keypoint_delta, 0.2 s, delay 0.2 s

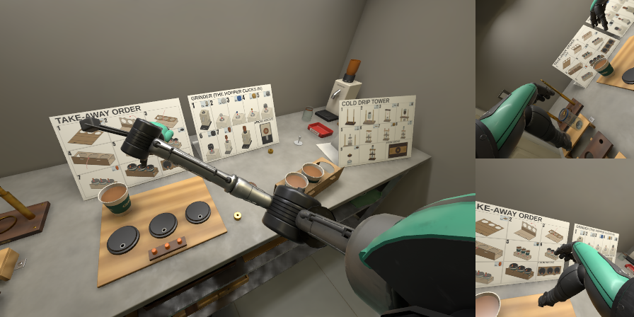R -252 350 456, -34 90 28, 5 -28 96, 92, tips 15 -7 124, 21 100 125, 3 100 125, -12 101 122, -27 101 104. L -534 330 80, -24 88 41, 6 43 -90, 96, tips 15 10 124, 21 -104 125, 4 -104 125, -12 -105 122, -28 -102 104. Base. Head -26 36. Camera 575, 2 64 77, 100 -4 0

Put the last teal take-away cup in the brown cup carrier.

R420542486509485434462523448t500501501i500501500m500501501r500499500l500500500 L500500500500500500500500500t500500500i500500500m500500500r500500500l500499499 E500500
